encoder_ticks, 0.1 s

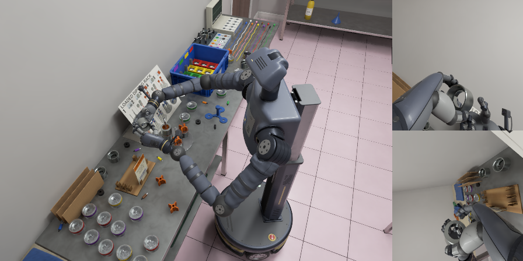R joints 51 42 -50 82 141 -39 59, 631 -92 309, -7 90 43, 73 34 -60, 75, tips 15 2 125, 24 92 125, 6 92 125, -10 40 66, -22 39 59. L joints 37 19 -47 102 -28 -22 132, 617 -56 311, 39 -92 -3, -84 -35 -42, 56, tips 15 -11 125, 23 -82 125, 6 -82 125, -10 -43 56, -22 -42 51. Torso joints 721. Base. Camera 387 911 1305, -1 -67 -74, -100 6 -4
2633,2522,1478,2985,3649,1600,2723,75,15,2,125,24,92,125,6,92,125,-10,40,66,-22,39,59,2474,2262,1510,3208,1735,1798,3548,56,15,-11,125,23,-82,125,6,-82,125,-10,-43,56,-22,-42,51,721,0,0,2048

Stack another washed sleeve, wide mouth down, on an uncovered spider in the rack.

2631,2518,1466,3017,3633,1636,2741,68,15,3,125,24,91,125,6,91,125,-10,40,67,-21,39,60,2474,2262,1510,3209,1734,1798,3548,41,18,-44,117,21,-63,122,6,-66,121,-10,-42,56,-21,-42,51,721,0,0,2048
